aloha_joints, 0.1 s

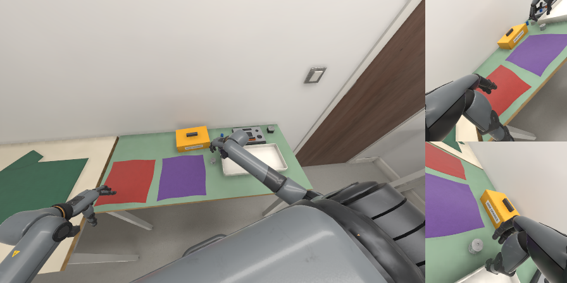R joints 2 30 -22 102 27 -55 2, 539 -222 70, 0 -1 -100, 91 41 0, 44, tips 17 17 123, 26 77 125, 6 77 125, -13 40 66. L joints -22 58 -8 125 48 -48 1, 429 327 129, -1 1 -100, -90 44 2, 96, tips 17 13 122, 29 -106 123, 6 -107 125, -13 -41 67. Torso joints 770. Base. Camera 121 -28 739, 59 -23 -78, -36 -93 0
[-0.382, 1.008, -0.143, 2.177, 0.835, -0.830, 0.013, 1.00, 0.017, 0.013, 0.122, 0.029, -0.106, 0.123, 0.006, -0.107, 0.125, -0.013, -0.041, 0.067, 0.038, 0.524, -0.384, 1.783, 0.466, -0.961, 0.032, 0.46, 0.017, 0.017, 0.123, 0.026, 0.077, 0.125, 0.006, 0.077, 0.125, -0.013, 0.040, 0.066, 0.770, 0.000, 0.000, 0.000]

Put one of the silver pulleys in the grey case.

[-0.382, 1.008, -0.143, 2.177, 0.834, -0.831, 0.014, 1.00, 0.017, 0.013, 0.122, 0.029, -0.106, 0.123, 0.006, -0.107, 0.125, -0.013, -0.041, 0.067, 0.057, 0.507, -0.439, 1.759, 0.482, -0.942, -0.012, 0.46, 0.017, 0.017, 0.123, 0.026, 0.077, 0.125, 0.006, 0.077, 0.125, -0.013, 0.040, 0.067, 0.770, 0.000, 0.000, 0.000]
